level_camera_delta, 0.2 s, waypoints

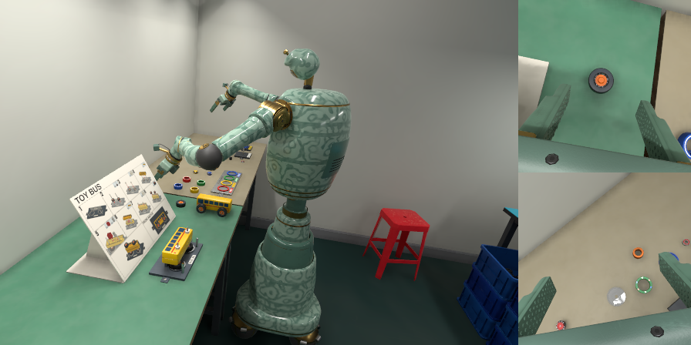R -213 392 1982, -52 77 38, 59 0 81, 110. L -391 599 1292, -55 83 8, 14 0 99, 71. Base. Camera 720, 4 37 93, 99 -12 0

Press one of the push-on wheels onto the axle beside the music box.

R500500500 L494539501500500500500 B500500500
